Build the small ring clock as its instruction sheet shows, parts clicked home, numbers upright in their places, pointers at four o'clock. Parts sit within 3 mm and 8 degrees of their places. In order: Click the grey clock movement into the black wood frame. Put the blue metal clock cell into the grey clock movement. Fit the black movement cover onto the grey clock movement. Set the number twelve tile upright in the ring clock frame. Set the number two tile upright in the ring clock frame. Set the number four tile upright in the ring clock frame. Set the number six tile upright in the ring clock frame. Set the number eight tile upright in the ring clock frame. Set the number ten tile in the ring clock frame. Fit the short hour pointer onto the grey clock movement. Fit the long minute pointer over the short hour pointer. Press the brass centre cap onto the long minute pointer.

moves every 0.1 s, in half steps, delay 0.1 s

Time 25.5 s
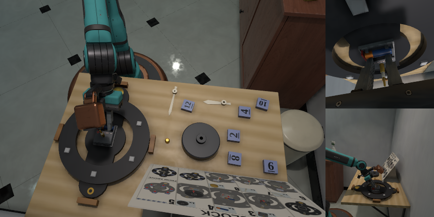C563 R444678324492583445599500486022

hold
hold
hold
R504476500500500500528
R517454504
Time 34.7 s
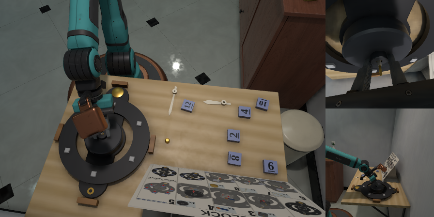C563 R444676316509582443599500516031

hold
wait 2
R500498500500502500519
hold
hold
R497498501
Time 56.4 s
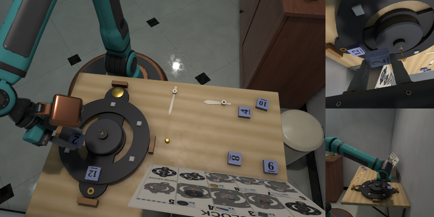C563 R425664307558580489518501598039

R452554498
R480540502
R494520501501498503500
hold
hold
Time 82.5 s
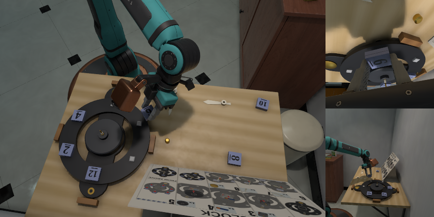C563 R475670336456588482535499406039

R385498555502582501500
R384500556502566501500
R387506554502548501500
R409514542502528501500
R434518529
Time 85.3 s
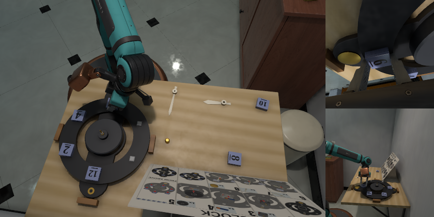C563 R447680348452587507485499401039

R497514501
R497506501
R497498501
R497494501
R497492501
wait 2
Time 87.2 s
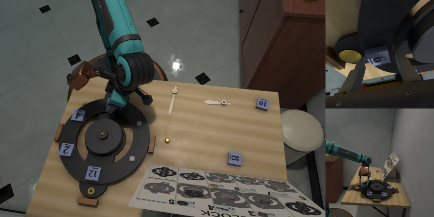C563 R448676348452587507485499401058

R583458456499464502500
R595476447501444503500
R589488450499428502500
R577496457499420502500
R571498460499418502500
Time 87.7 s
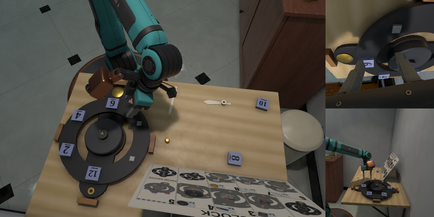C563 R467670337452586486527500404058

R567498462497418501500
R567498462497416501500
R566498464497416501500
R569498463496416502500
R569498463496416500500
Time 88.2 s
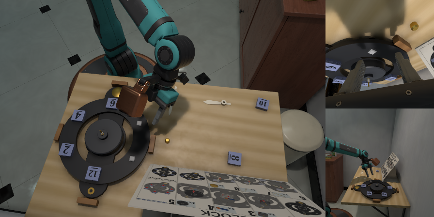C563 R483670329468585459579501438058

R569498463496416500500
R568496465494418498500
R569496466494418498500
R568496468495416497500
R568498468497416498500
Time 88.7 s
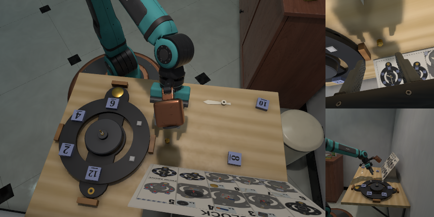C563 R497670322495584446600501491058

R565498468495420497500
R564498470495422497500
R562498470495424497500
R559500471498426496500
R558500473498428496500
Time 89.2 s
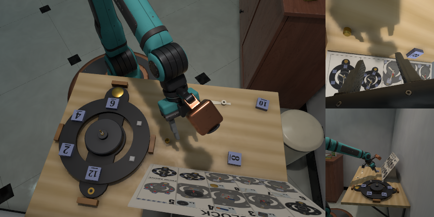C563 R514670315530583453584501555058

R559500474498426496500
R563500471498424496500
R570502469499422494500
R577508464499424494500
R587514460499434494500
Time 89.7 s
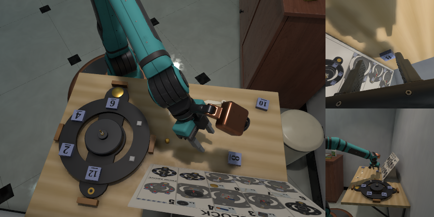C563 R529671308552582476540501592058

R586520462500450496500
R570526471499472497500
R547524482501488498500
R521512492
hold
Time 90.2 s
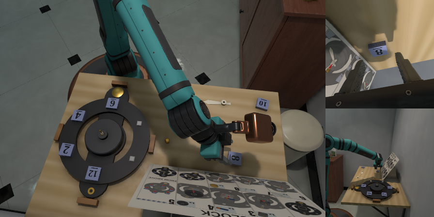C563 R544676302557581489518500598058

hold
R497498501
hold
R502504501
R510514499
R519526496
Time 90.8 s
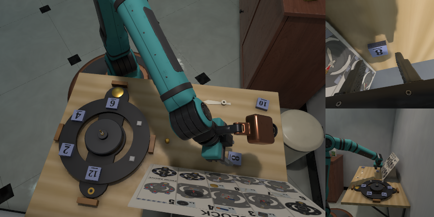C563 R545678302558581489518500598058

R523536493
R523538493
R522534495
R515522498
R507510500
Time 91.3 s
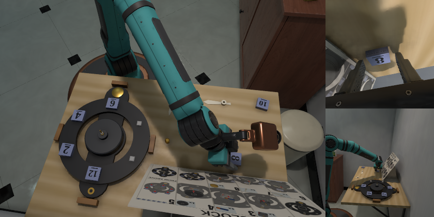C563 R550686300557581489518500598058

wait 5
R499496502
hold
hold
R497496501
hold
hold
R497498501498500499460
R497498501498500499460
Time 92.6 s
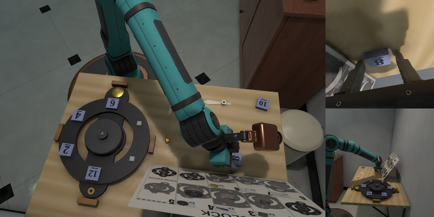C563 R550686301558581489518500598058

R497496501500500500460
R497496501500500500490
R499496502500500500490
R499498502500500500490
hold
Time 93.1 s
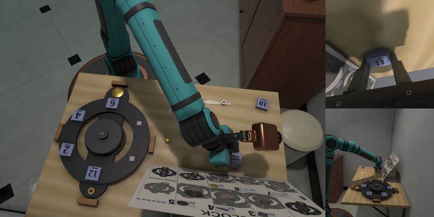C563 R550686301558581489518501598039

hold
hold
hold
R487474506
R472452511501504498500
R438438522501516498500
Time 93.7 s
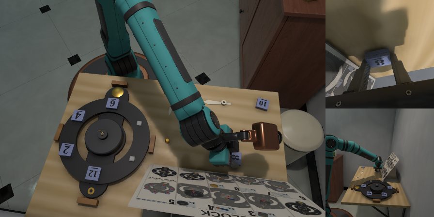C563 R549683301558581489519500598039

R409442532500532500500
R390454539500552500500
R383466539499568502500
R383476539499578502500
R383480539499582502500
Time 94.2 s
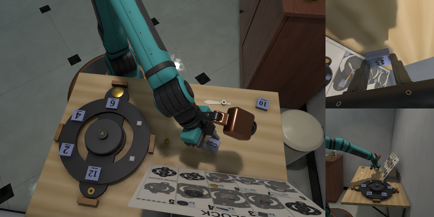C563 R526673309549581468555499583039

R385482538500580500500
R388486538500576500500
R391488537499574502500
R391490537499574502500
R387490540499578502500
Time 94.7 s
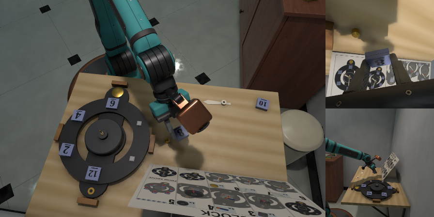C563 R502671317524581446592499538039

R382494541501580503500
R380498542501572503500
R383502542501558503500
R404510536501538503500
R429518526
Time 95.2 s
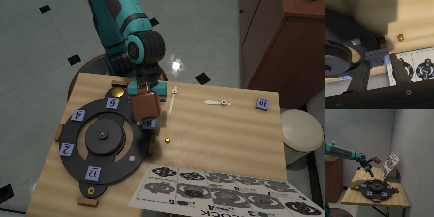C563 R477671326495581442599498490039

R460520515501508503500
hold
R494504501
hold
hold
hold
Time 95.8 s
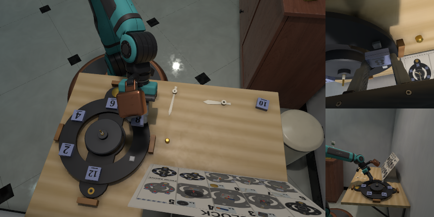C563 R472673328492581442599500487039

hold
R498500499
hold
R499500497
hold
R498500499
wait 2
R499506502
R498514503500498500500
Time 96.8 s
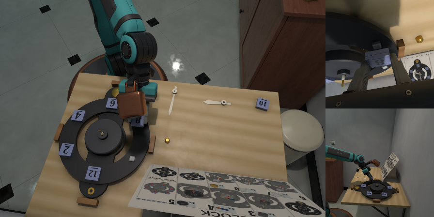C563 R472674328492581442599500487039

R498522503
R497522501
R498520499
R498518499
R497518501
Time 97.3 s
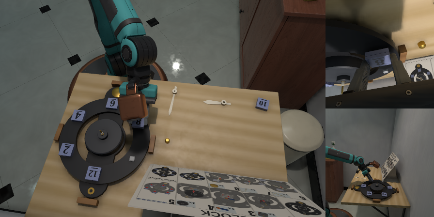C563 R472678328493581442599500487039

R497518501
R498520499
R498524499
hold
hold
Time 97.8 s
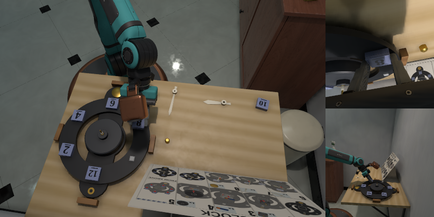C563 R472680328493580441599500487039

R498514499
R498506499
R498500499
R498494499
hold
hold
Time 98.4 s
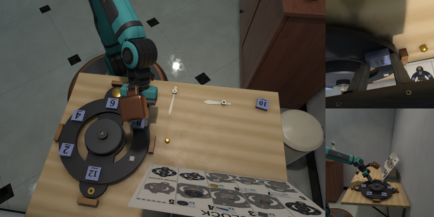C563 R472680328493581442599500487039

hold
R497494501502500501519
R497492501
hold
hold
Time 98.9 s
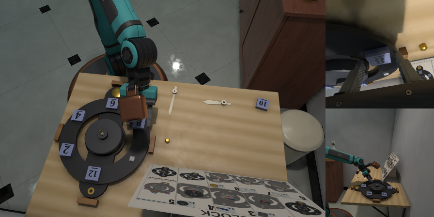C563 R472679328493581442599500487058

hold
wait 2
R511476505
R527454510500498500500
R564446519500492500500
R597458526500482500500
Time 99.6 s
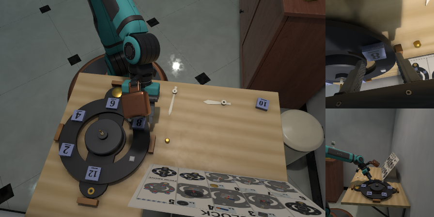C563 R477673330493581442599500489058

R625478530500466500500
R637490530498450499500
R639498531499440497500
R640498533499436497500
R640498533501434498500
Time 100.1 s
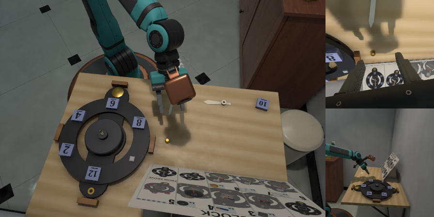C563 R506670337513581443597501524058

R643498532501432498500
R640500533500432496500
R640500533500432496500
R639500534500432496500
R639504534499432497500
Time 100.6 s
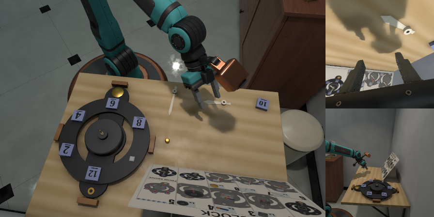C563 R537670345540581457573501569058

R638506533499434497500
R638508533502440497500
R629512528502452497500
R618520523502466497500
R590526515
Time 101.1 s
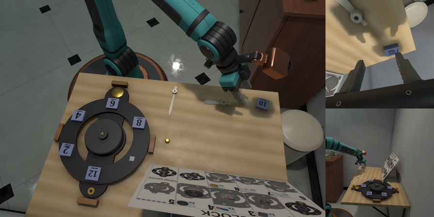C563 R567673351554581476539501592058

R563526505
R531518500
hold
hold
R500498500
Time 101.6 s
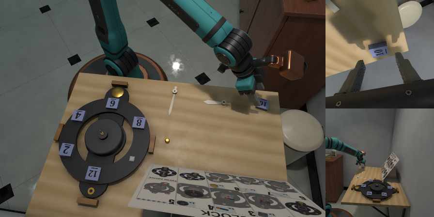C563 R575677352555580478536500593058

R500498500
hold
hold
R497496501
R496494502
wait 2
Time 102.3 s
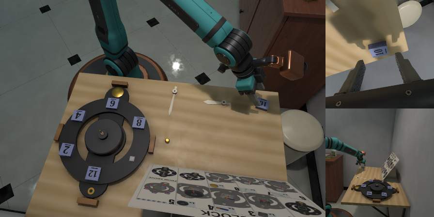C563 R576677352556580478536500593058

hold
R507510497500498500500
R516524494
R524536489
R525538490
R521532492498500499500
